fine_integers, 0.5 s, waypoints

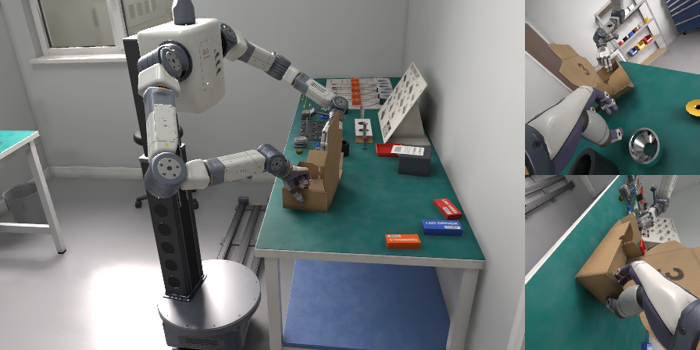R 458 -112 44, 43 0 -90, 1 100 0, 11, tips 13 36 122, 22 62 124, 4 61 123, -10 43 56, -22 42 51. L 461 287 37, 0 -42 -91, 1 91 -42, 34, tips 15 -22 124, 24 -71 126, 6 -72 125, -10 -40 66, -21 -39 60. Base. Camera 769 -1355 764, -30 84 -44, 95 31 -6
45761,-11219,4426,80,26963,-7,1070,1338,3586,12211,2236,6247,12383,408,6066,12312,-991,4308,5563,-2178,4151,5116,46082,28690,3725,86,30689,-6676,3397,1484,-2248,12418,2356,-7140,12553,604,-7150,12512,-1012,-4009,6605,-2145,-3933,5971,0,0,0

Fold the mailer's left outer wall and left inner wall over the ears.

45638,-11229,3832,89,27047,-24,0,2138,6188,11111,2109,4708,11737,488,4453,11498,-1012,4253,5592,-2097,4024,5248,46198,28577,2984,86,30692,-6668,3432,1467,-2249,12438,2363,-7097,12559,599,-7108,12521,-1022,-4013,6530,-2134,-3884,5982,4,-7,0
